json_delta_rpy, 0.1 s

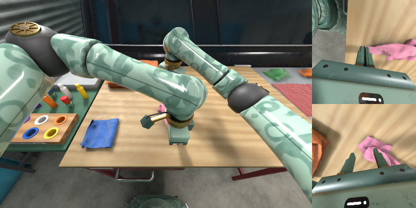R 603 -70 908, 0 0 -100, -64 -77 0, 53. L 353 -59 894, 0 0 -100, 100 0 0, 3. Base. Head 0 49. Camera 197 0 1251, 66 0 -75, 0 -100 0

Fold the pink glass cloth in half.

{"right": {"position": {"x": 1.4, "y": -0.7, "z": -2.0}, "rotation": {"roll": 0.0, "pitch": -0.4, "yaw": 3.1}}, "left": {"grip": 0.05}}
